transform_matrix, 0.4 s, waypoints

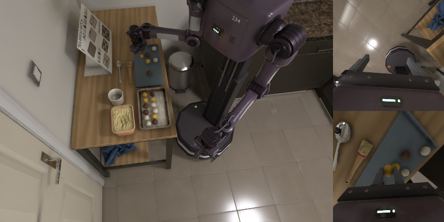R 226 -520 890, -11 0 -99, -99 -10 11, 27. L 423 240 911, 0 0 -100, 0 -100 0, 110. Base. Camera 824 379 2014, -33 -36 -87, -74 68 1
right matrix: 0.096 -0.989 -0.112 0.226 -0.995 -0.096 -0.001 -0.520 -0.010 0.112 -0.994 0.890; gripper: 0.027
left matrix: 1.000 0.003 -0.005 0.423 0.003 -1.000 0.004 0.240 -0.005 -0.004 -1.000 0.911; gripper: 0.110
base: 0.000 0.000 0.000

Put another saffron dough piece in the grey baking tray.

right matrix: 0.068 -0.972 -0.224 0.288 -0.998 -0.065 -0.023 -0.383 0.007 0.225 -0.974 0.898; gripper: 0.026
left matrix: 1.000 0.003 -0.004 0.423 0.003 -1.000 0.005 0.240 -0.004 -0.005 -1.000 0.911
